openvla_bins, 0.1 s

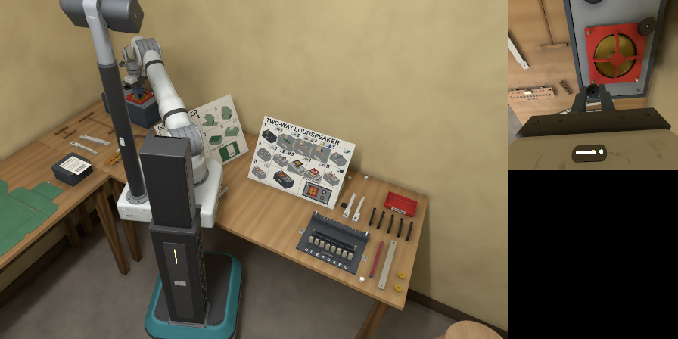R -595 -384 1898, -5 74 68, 48 -58 66, 22. Base. Camera 2012, 5 -73 -68

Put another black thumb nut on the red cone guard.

128 131 130 128 128 128 0 128 128 128
